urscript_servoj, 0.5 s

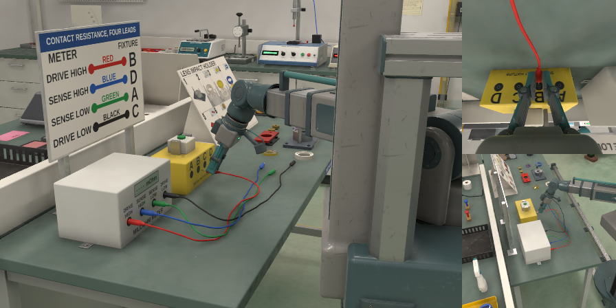R joints -47 89 54 55 14 -68 -35, 455 516 63, 8 43 -90, -98 18 0, 11. Torso joints 603. Base. Camera -887 225 530, 94 17 -30, 18 -98 0
servoj([-0.8258, 1.5620, 0.054, 0.055, 0.2517, -1.1816, -0.6161])
rq_move(227)
set_torso([0.603])
set_base([0.000, 0.000, 0.0000])

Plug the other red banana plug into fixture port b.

servoj([-0.8399, 1.5637, 0.061, 0.061, 0.2461, -1.1797, -0.6003])
rq_move(255)
